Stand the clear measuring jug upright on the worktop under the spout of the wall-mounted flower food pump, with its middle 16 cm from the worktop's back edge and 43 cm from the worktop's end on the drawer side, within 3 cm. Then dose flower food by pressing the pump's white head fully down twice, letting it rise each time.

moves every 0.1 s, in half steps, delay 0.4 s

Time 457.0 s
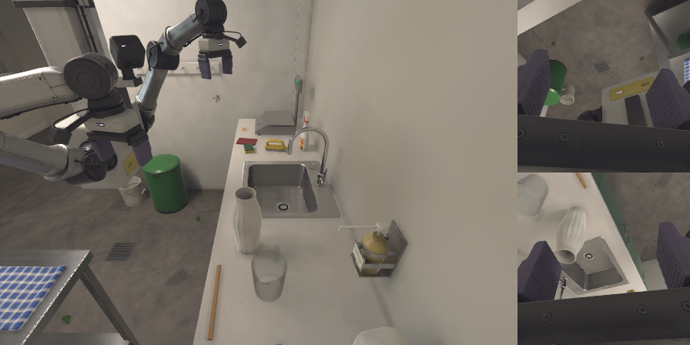C533 R421567370502600502404502526094e341540356 L462542470501600498442498419094e402532515

hold
B503500500
B511500500
B523500500
B535500500
B545500501
B553500501
B559500501
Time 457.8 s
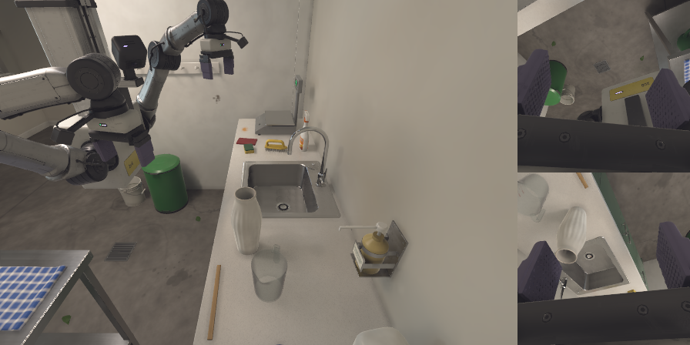C533 R423567370502600502404502526094e343540356 L464542470500600498442498419094e404532515

B564500500
B567500500
B568500501
B567500501
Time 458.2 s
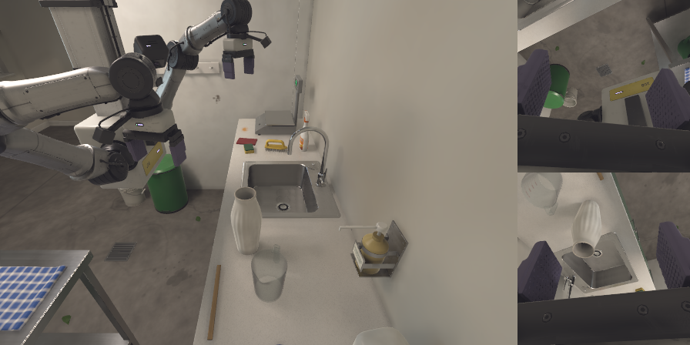C533 R447567370502600502403502526094e367540356 L488542470500600498442498419094e428532515

B563500501
B557500500
B550499500
B542499500
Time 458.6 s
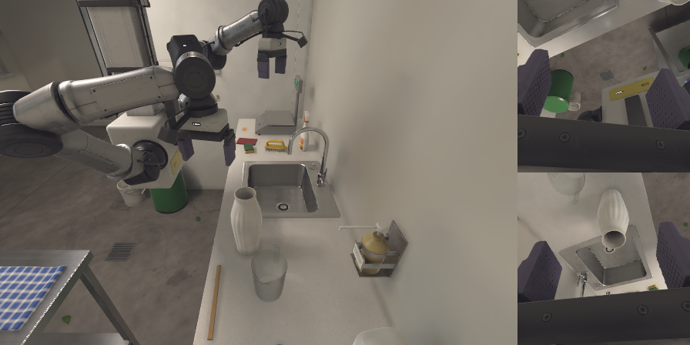C533 R476567370502600502403502526094e396540356 L517542470501600498442498419094e457532514

B532500501
B520500501
B508500500
hold
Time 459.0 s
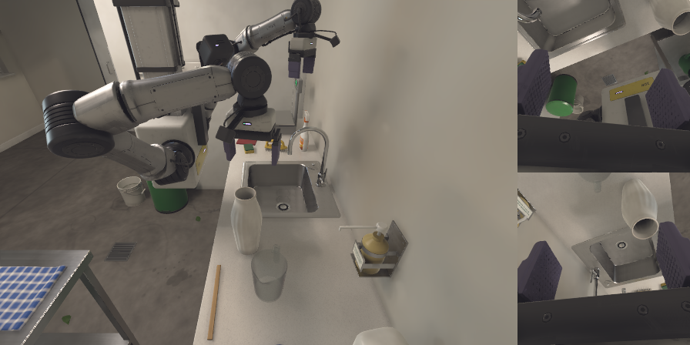C533 R498567370503600501403502526094e418540355 L539542470501600497442498419094e479532514

hold
hold
hold
hold
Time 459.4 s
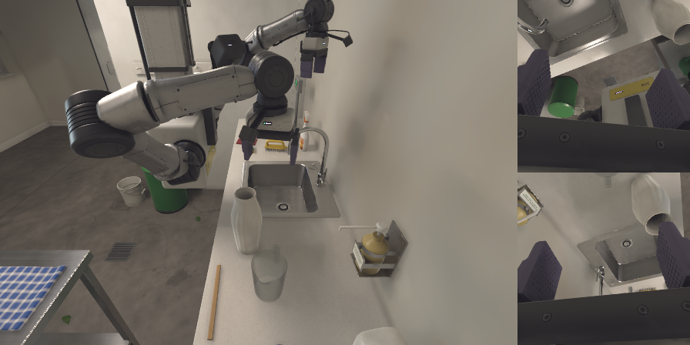C533 R503567370502600502403502526094e424540356 L544542470500600498442498419094e484532514

B500500499
B500500490
B500500473
B500500457
B500500448
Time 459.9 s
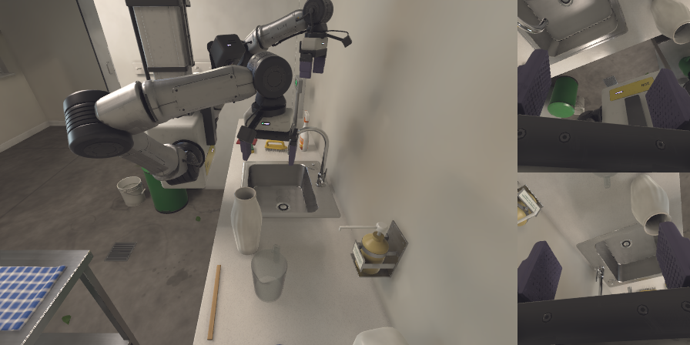C533 R503567370502600502403502526094e424540355 L544542470501600498442498419094e484532514

B500500452
B500500466
B500500485
hold
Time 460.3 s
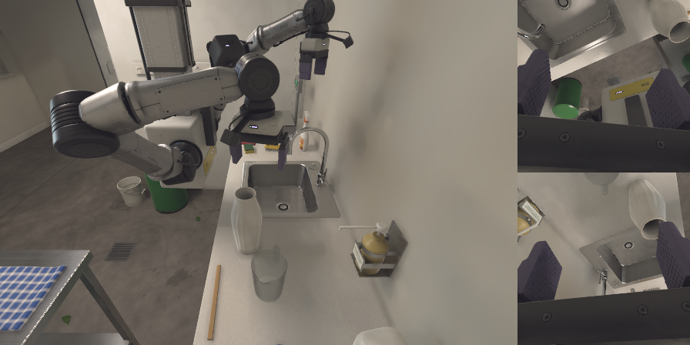C533 R493567363503600501406502534094e410540356 L542542459500600498435498424094e487532507

hold
hold
hold
L499504497500502500476
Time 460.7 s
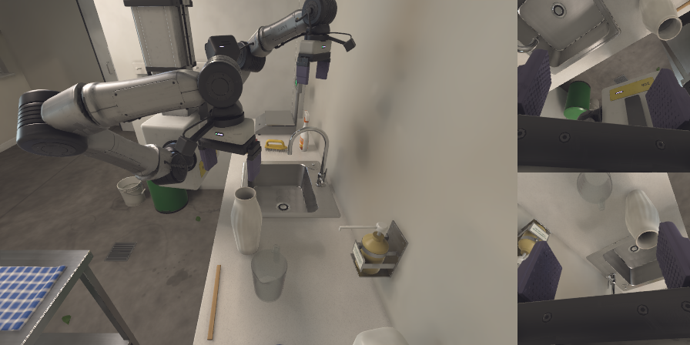C533 R482567357503600501409502542094e402540357 L540542449500600498429498430094e489532503

L495520490496506499500
L491542478492512497500e502486532
L484568465490522499500e516492547
L480586453486528497500e532502551
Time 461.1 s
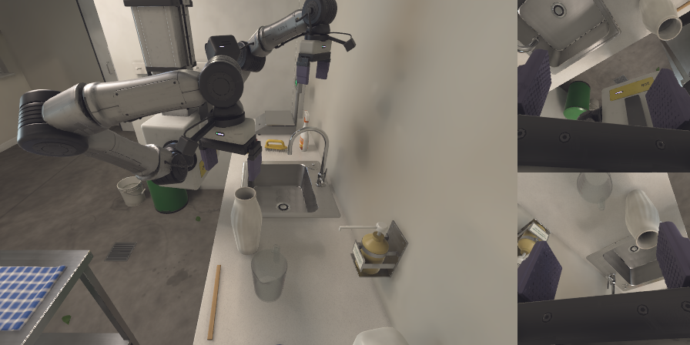C533 R483567358503600501409502542094e402540357 L540542449500600498429498430094e489532503

L475594447484530497500e530506542
L474598445482532496500e525510525
L474600445482532496500
L476600446482532496500
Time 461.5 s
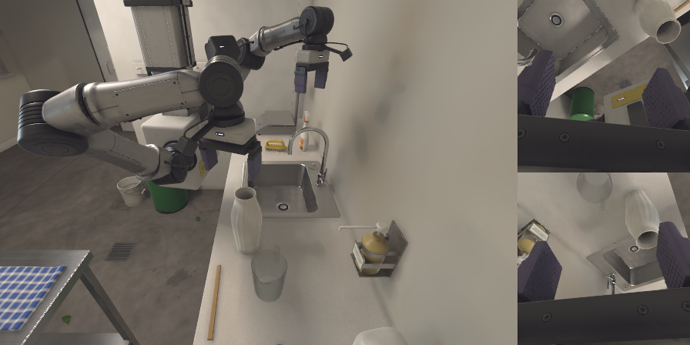C533 R483567358503600501409502542094e402540357 L538551445501600493423496437081e489530509

L475598447484532497500
L474598447484532497500
L474600445482532496500e531532483
L476600446483532494500
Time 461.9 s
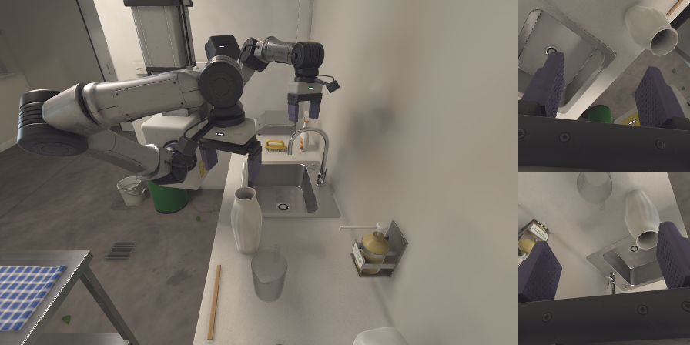C533 R483567358503600501409502542094e402540357 L532574432500598480409492459070e497533515

L475598447485532495500
L475598447484532497500
L474598447484532497500
L474598447484530497500
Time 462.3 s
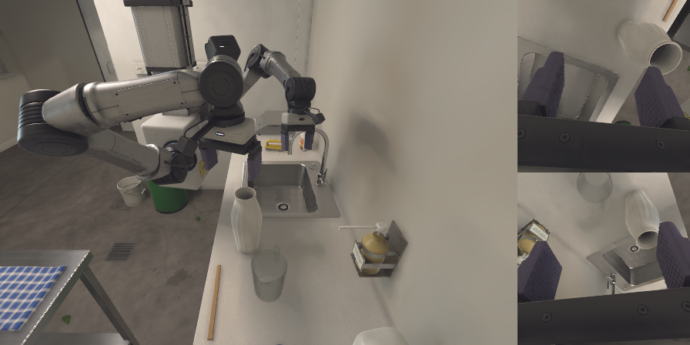C533 R483567358503600501409502542094e402540357 L527595421497595468402491483070e504540511

L473598449484528497500
L474600451484528497500
L478600453484528497500e526578460
L479602455486528497500e522582459
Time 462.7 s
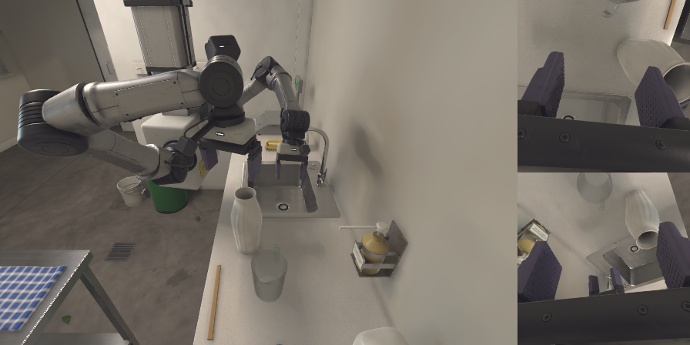C533 R483567358503600501409502542094e402540357 L521616409491591460401494508070e512553504

L482600460491520497500
L486590468494510498500
L491570478
L494546487
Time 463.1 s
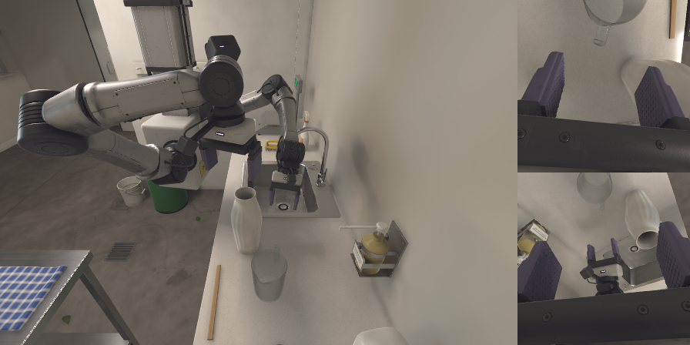C533 R483567358503600501409502542094e402540357 L516635400485587453404497526070e517565498

L499522496
hold
hold
hold
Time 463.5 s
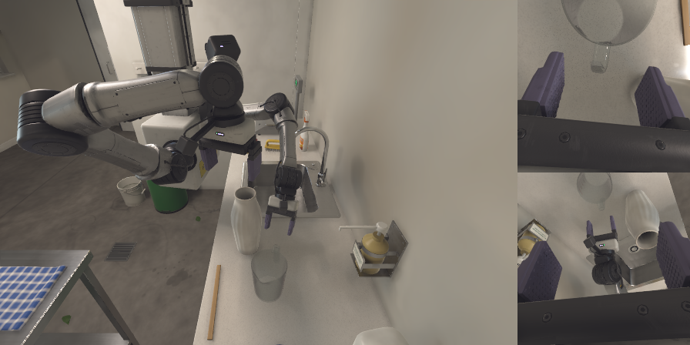C533 R483567358503600501409502542094e402540357 L513653393480585451407499536070e519580490

L500518500
L498542499
L496566499e509552497
L497578501500498500476e515574499
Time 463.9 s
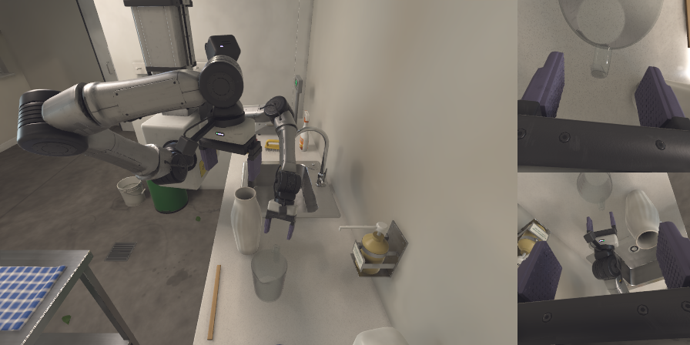C533 R483567358503600501409502542094e402540357 L513656392481585450407500536070e519582489

L497582501e516586503
L497574501e511580504
L498558499e506564502
L500542500e503542499
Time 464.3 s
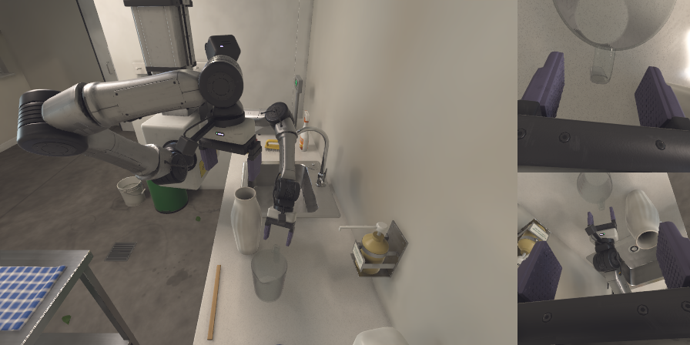C533 R483567358503600501409502542094e402540357 L512669392481585450406500535070e520592488

L500532500
L500526500
L500516500
L500504500
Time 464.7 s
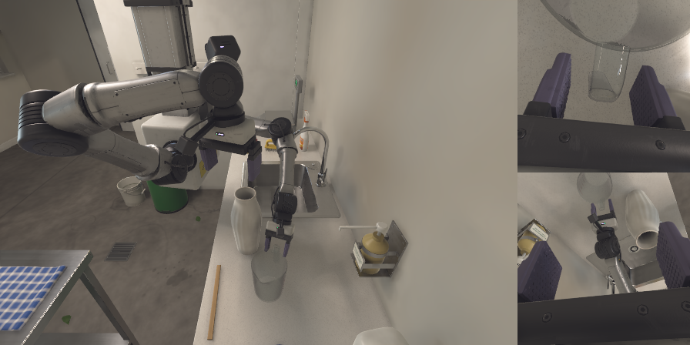C533 R483567358503600501409502542094e402540357 L512682392481585450406499535049e522606488

hold
L500500500500500500460
L500500500500500500460
L500500500500500500460
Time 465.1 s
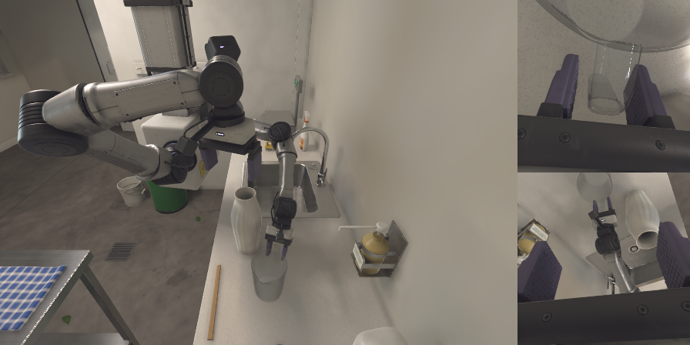C533 R483567358503600501409502542094e402540357 L512685392481585450406500535046e522608488

hold
hold
L500500500500500500462
hold
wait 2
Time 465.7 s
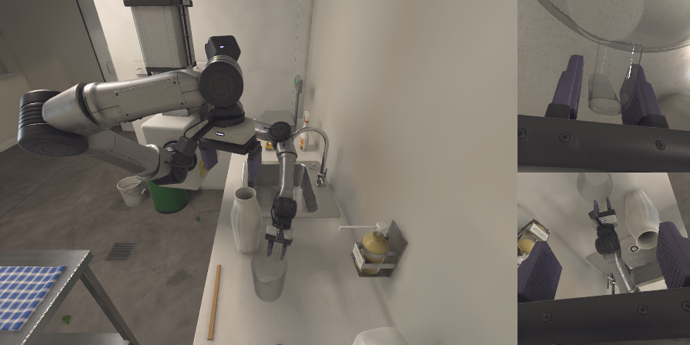C533 R483567358503600501409502542094e402540357 L512685392481585450406500535029e522608488

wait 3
L504480499
L513460500500498500500
L530458499498486499500
L547474499498474499500
L561488500498468499500e504492506
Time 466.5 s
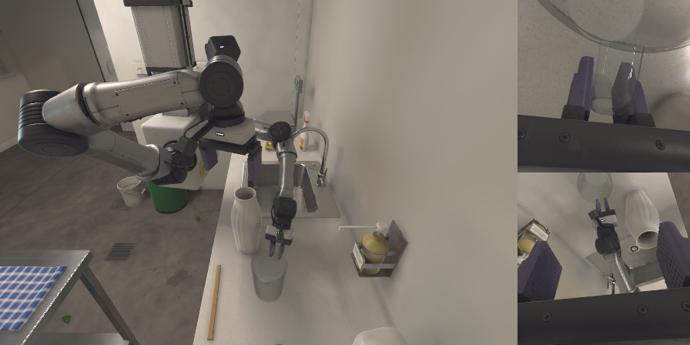C533 R483567358503600501409502542094e402540357 L512685392481585450406500535022e522608488

L572496499499464502500e504506506
L578502501499462502500e506518508
Re500500500 L578502501498462499500e503516503
L578502501498462499500e504518501
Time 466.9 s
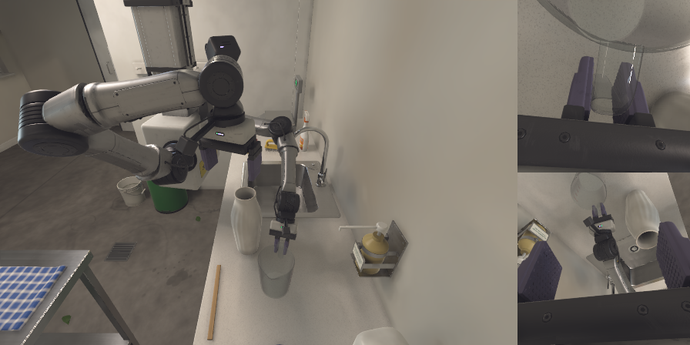C533 R483567358503600501409502542094e402540357 L518678392487585449403500526022e522602489

Re500498500 L578500499498462499500e499518497
L571506501500466500500e494516492
L561510500500470500500e492522491
L547514499499482497500e496536492
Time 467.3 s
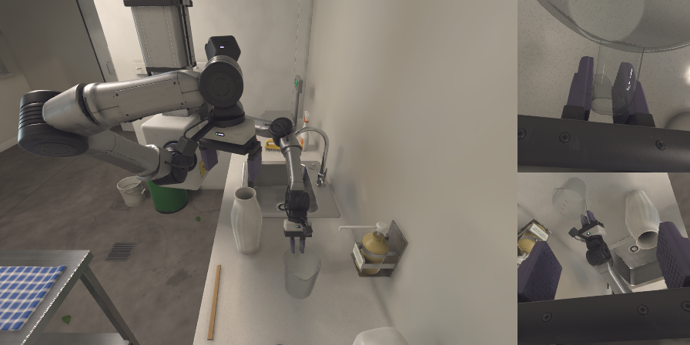C533 R483567358503600501409502542094e402540357 L533679392500585447400499499022e523605490

L534516501
L518510502498498499500
L506504500
hold
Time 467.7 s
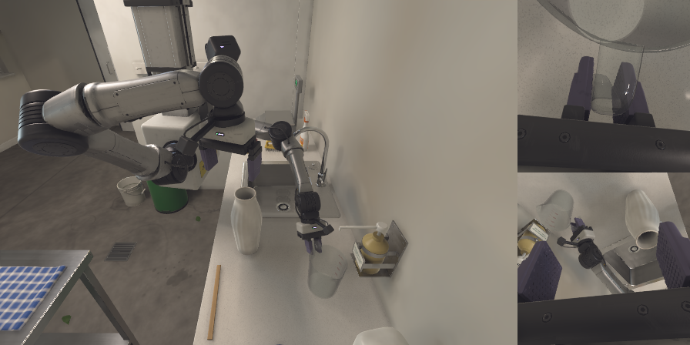C533 R483567358503600501409502542094e402540357 L550680392514585449404499471022e522611489

hold
L501508498
L501516496
L501516496
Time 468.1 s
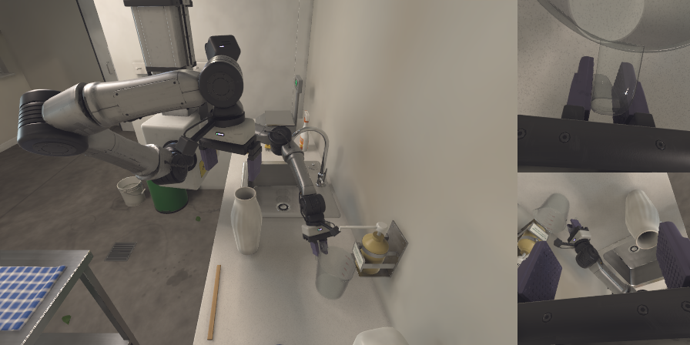C533 R483567358503600501409502542094e402540357 L553682392516585449405500470022e521614488

L501510496500500500538
L503506499
L501502498
hold
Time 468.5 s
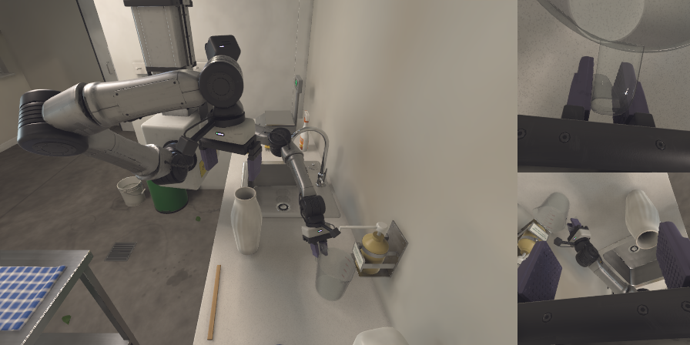C533 R483567358503600501409502542094e402540357 L553684392516585449405500470022e521616488

hold
hold
hold
hold
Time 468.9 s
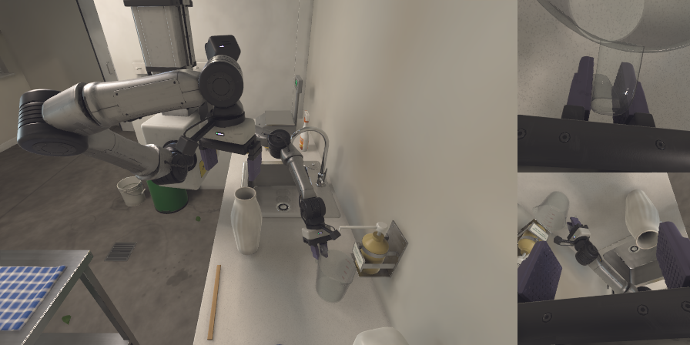C533 R483567358503600501409502542094e402540357 L553685392516585449405500470025e520617487

hold
hold
R522508503499498497460 L497478508
R548516508498498493460 L496454513
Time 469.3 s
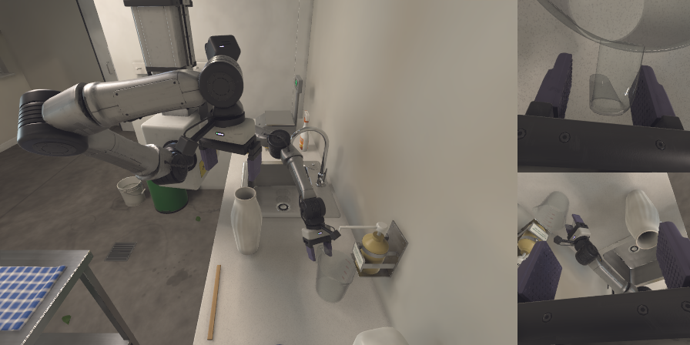C533 R483567358503600501409502542094e402540357 L553685392516585449405500470060e520617487

R577526515497496491460 L497434520
R597534518496496488500e572502486 L491426520
R606538519494494485500e582504488 L484422518
R609538520494494485460e584508488 L477422513
R609536520494494485460e586510495 L470424509
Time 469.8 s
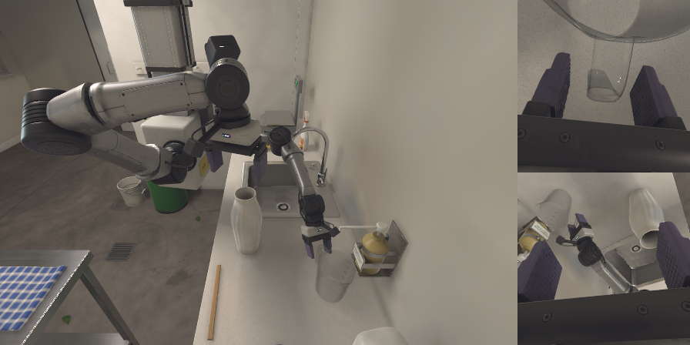C533 R490569359506600500409505541094e409538357 L553679393516585449405500470060e523609491

R611538521497494484460e586510501 L463428504
R609538520497494484460e587516500 L458432501
R611538521494494485460e590526496 L452432499
R612538519494496485460e590528503 L451434496
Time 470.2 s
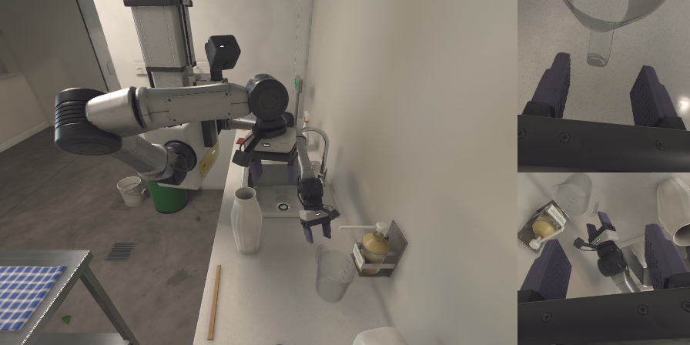C533 R509576362513599497408514537068e422539355 L550665397516585449405500470060e525598495

R611536521495496484500e590530509 L453438497
R609536520495494484500e589542505 L461450497
R609538520494494485500e589544511 L471462499
R609540520494494485500e587536525 L485480499
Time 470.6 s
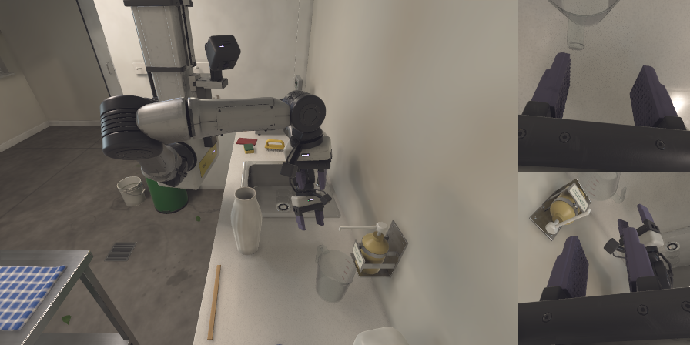C533 R535585367525597494409525532028e446544355 L539648397516585449405500470060e523582498

R609540520495494484500e583528536
R606548517495494484500e578532537 L500500500
R599558512495494484500e576548525
R586568508494494485500e564566509
